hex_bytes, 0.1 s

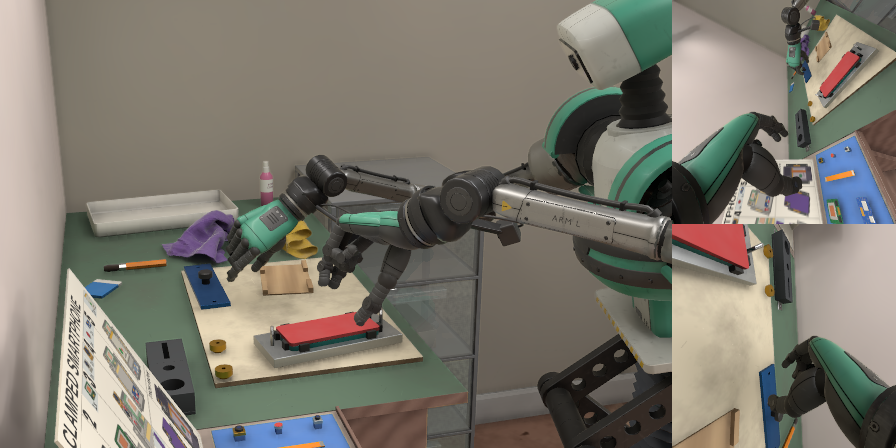R -163 524 1427, -47 81 36, -60 0 -80, 30, tips 15 15 125, 15 77 125, 6 43 74, -10 40 66, -22 39 60. L 11 390 974, -50 87 -3, 46 24 -86, 66, tips 15 -6 124, 24 -87 125, 7 -87 125, -10 -40 66, -22 -39 59. Base. Camera 599, 0 29 96, 100 0 0

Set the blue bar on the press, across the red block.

7187F98A48D4802913AFE8008108008008008008008008008008008008008008008008008008008008004F5800800800800800800800800800800800800800800800800800800
